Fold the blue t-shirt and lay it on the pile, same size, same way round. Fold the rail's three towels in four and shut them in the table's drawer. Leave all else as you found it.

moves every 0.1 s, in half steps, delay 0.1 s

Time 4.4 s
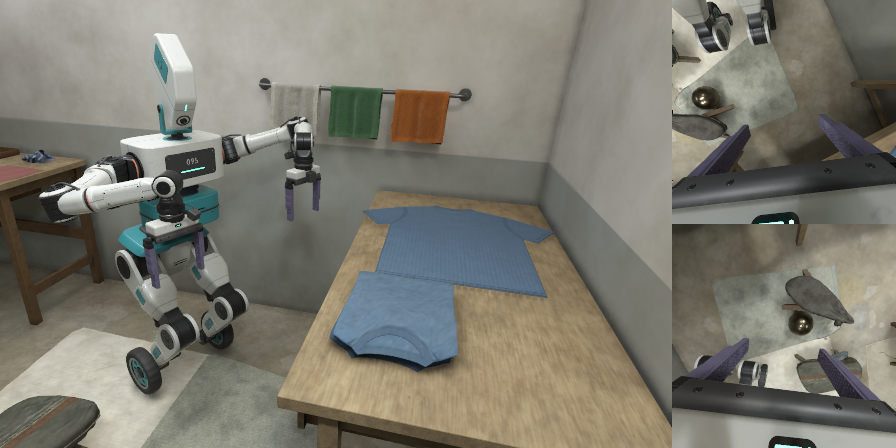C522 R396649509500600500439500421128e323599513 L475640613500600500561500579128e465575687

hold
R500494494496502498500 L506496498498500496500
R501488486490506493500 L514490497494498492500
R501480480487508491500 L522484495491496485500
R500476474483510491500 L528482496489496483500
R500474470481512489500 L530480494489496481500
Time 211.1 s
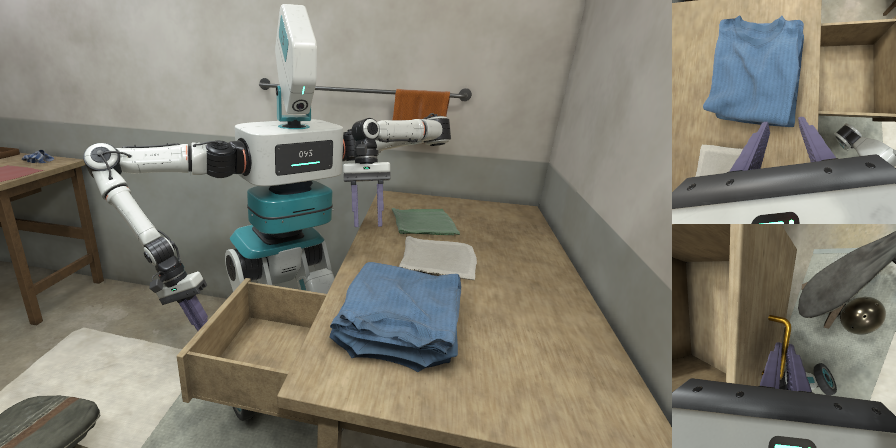C522 R416687497543590490412544520010e342576537 L527614526507594465400509504054e583557594

hold
R490500501502502504510
R494500500502502504522
R494498500
R492494502500502502523e495502514
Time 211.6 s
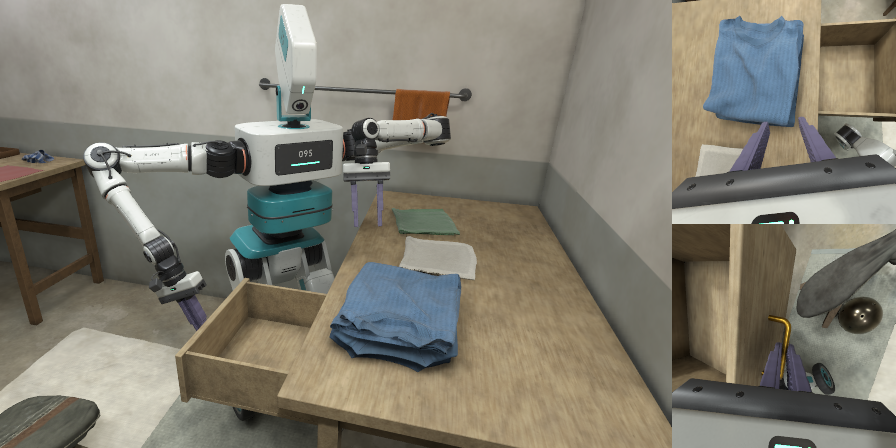C522 R415687497541590490412543520010e342576537 L527614527507594465400509504054e583557594

R486482503e490498529
R484470503
R478462505
R476458507
R480452505
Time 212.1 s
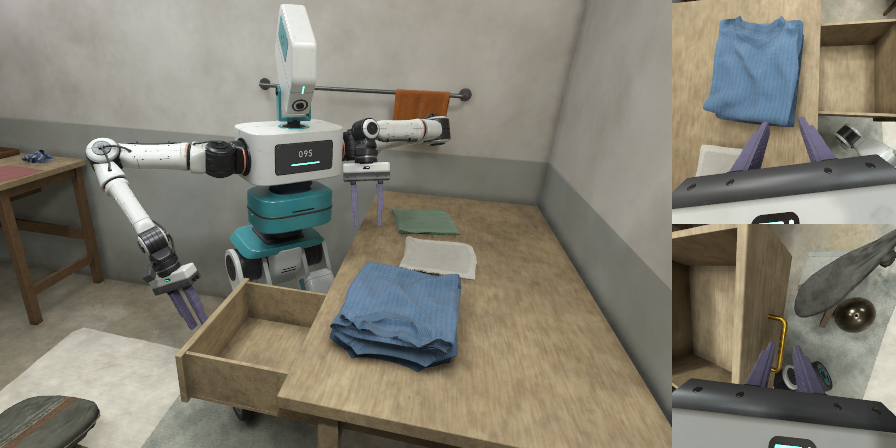C522 R411680498541591490412542521033e340574545 L527614526507594465400509504054e583557594

R488448503500500500504
R498442500502496502500
R508436494502492506507e499502514
R519430489502490508500
R527424486502490508509
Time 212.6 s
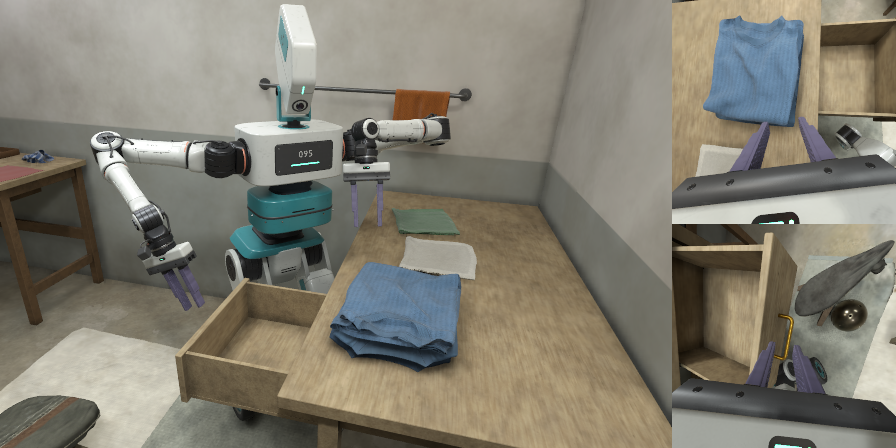C522 R410664498538592492410539518037e338571555 L527614527507594465400509504054e583557594

R533424482502492506500
R537428480502492506503
R541438480502490508500 L490502493500498500500
R541448478502490508500 L483502487500496502500
R541460476502492506500 L477504483502494502500
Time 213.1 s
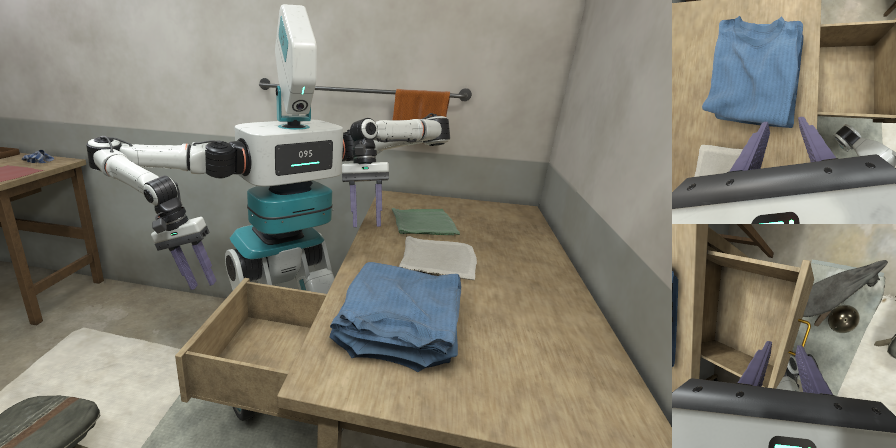C522 R419644493531595496406531510045e340573545 L526614526507594465400509503054e582557593

R545468477502492506500 L473504482502494502500
R552472475502490506500 L469504480500494502500
R556474473500490506503 L469504478500492502500
R558476471500490508500 L465504476500492502500
R562476468500490508504 L463504476500492502500
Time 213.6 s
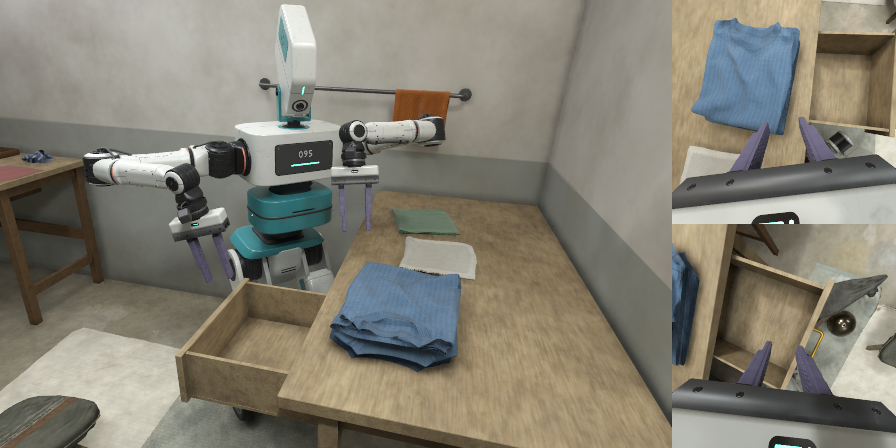C522 R433636486525597500403525502045e349577524 L518615520508594467400507497054e576556585

R568478466500492506500 L462506474502492502500
R570480466500492506500e573504424 L462506474502492502500
R570480466500490508500e578496429 L460506474500492504500
R572480464500490508500 L460504472500490504500
R574482464500490506500 L460504472500490502500
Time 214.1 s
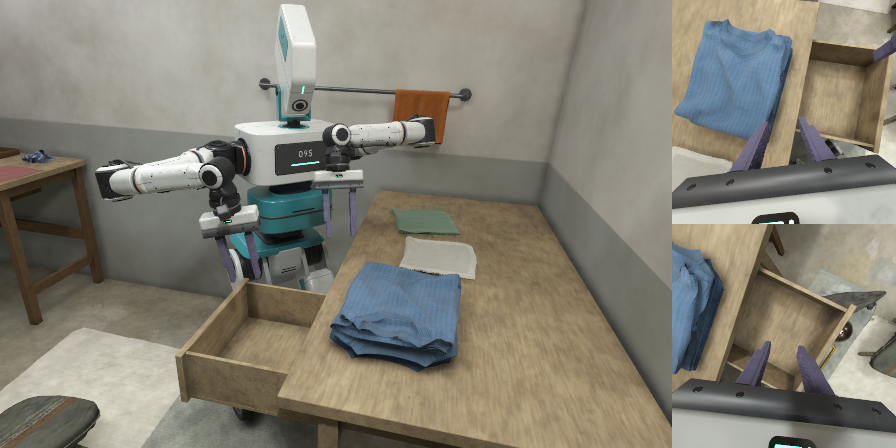C522 R452630477517598502402517493049e368579502 L507617513508595469401505489054e567555574

R574484464500490506503 L458504471500492502500
R572484464500492506500 L460506474500492504500
R572486466500492508504 L462506474500492504500
R570486466498490508500 L462506474500492502500
R568486468498490506503 L462504474500492502500
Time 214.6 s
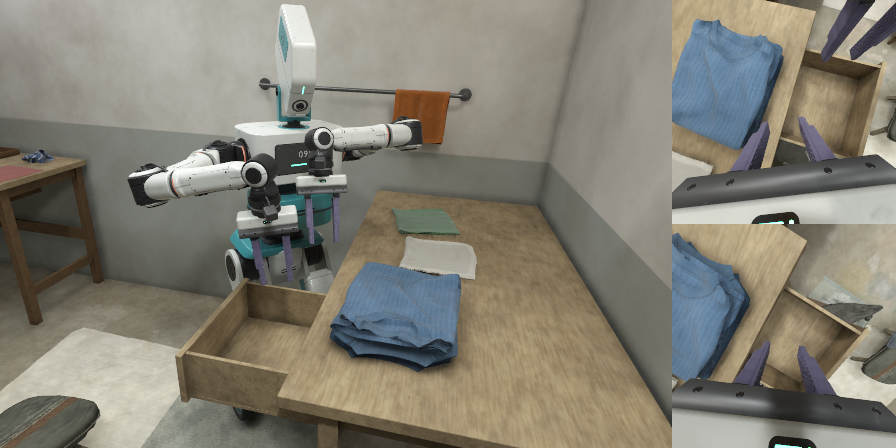C522 R472625467510599504402510484053e394577489 L496618505508595470402502480054e555555565

R564488470500492506500 L465504476500492502500
R560488470500492506500 L467504478500492502500
R556488471498490506500 L469504480500494502500
R550490475498490508500 L471504480500494502500
R545490479500490508500 L475504482500494502500
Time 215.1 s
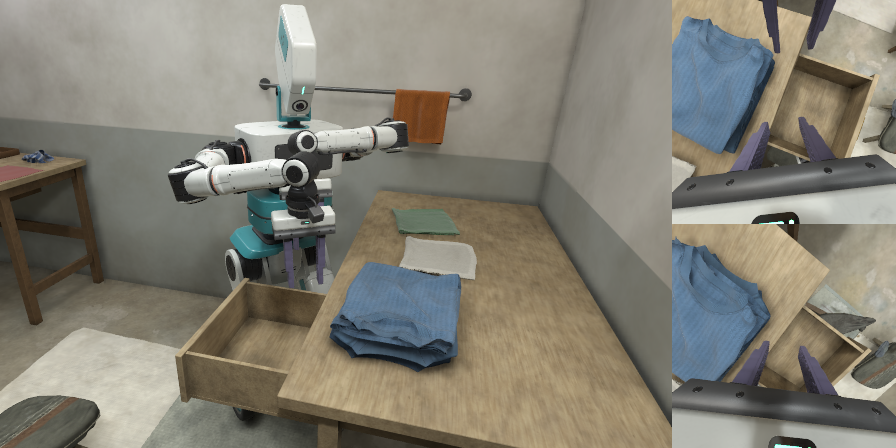C522 R489622459503600505403504475054e419573487 L486619499509595472404501473054e544556560

R537490482500492506500 L481502487500496502500
R521494489 L488500493500498502500
R506500496498498500500
hold
hold
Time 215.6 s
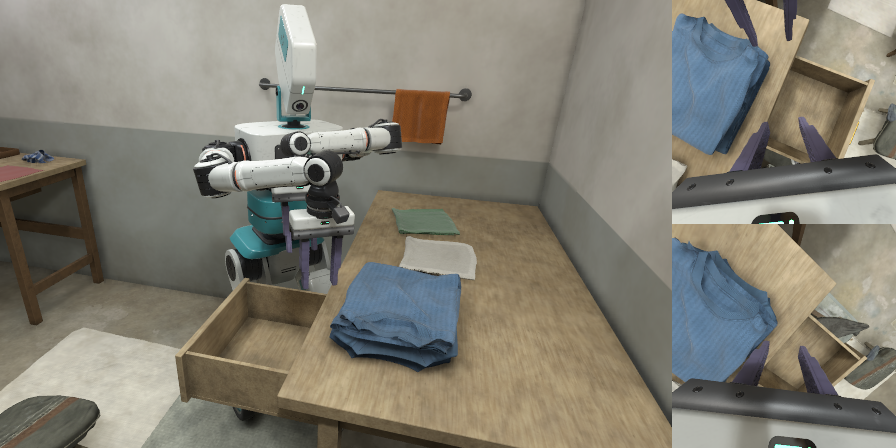C522 R495620456498600505405500470054e433570489 L483620497509596472405500470054e539557558

hold
B500500505
B500500513
B500500522
R502500500 L502500500 B500500530
R502500500 B500500539
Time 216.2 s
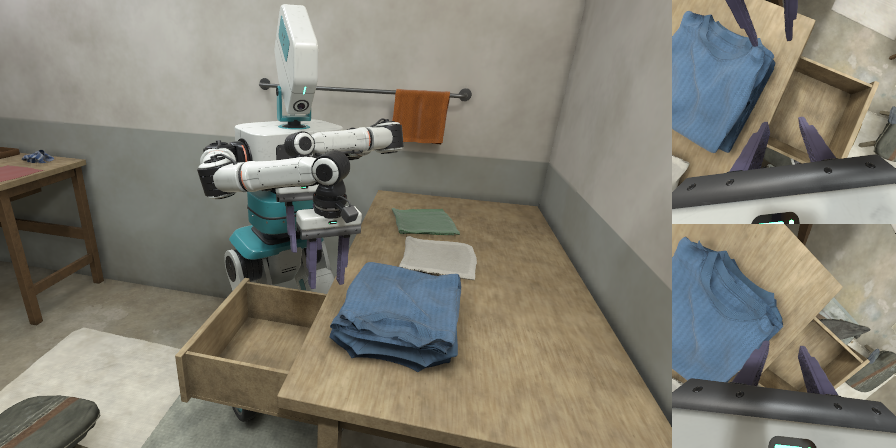C522 R503620458499600505406500465054e440570487 L488620498510596473406500466054e542557563

B500500547
L502500500 B500500554
R502498500 B500500560
B500500566
R502500502 B500500570
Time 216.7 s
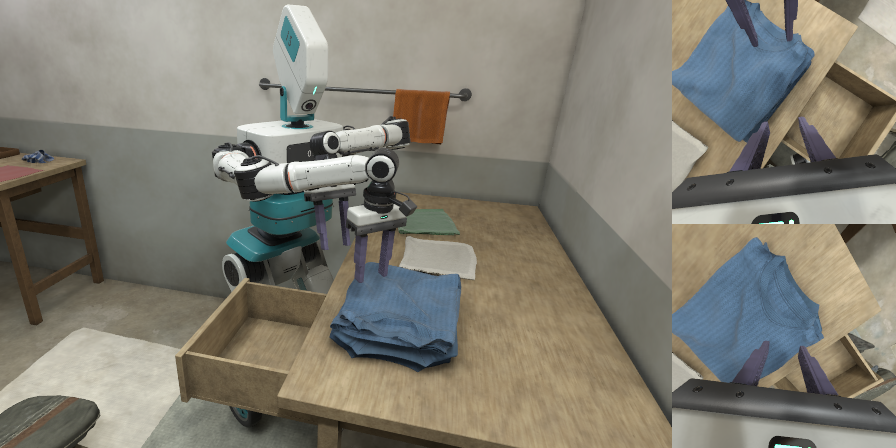C522 R528620468498600504414500449054e460570486 L507620504515596475414500450054e548557577

B500500574
B500500577
L500500502 B500500579
B500500580
B500500580
